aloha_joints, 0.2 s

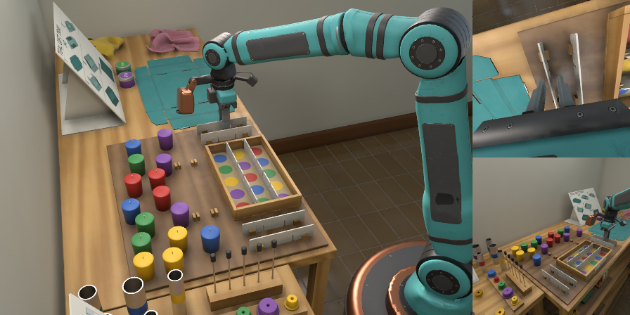R joints 28 12 98 0 70 -50, 675 -332 41, 0 0 -100, -37 93 0, 22. Camera 538 885 827, 7 -80 -60, -100 -8 -1
[0.496, 0.204, 1.715, 0.000, 1.220, -0.877, 0.20]

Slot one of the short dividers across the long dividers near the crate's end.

[0.496, 0.204, 1.715, 0.000, 1.222, -0.877, 0.00]
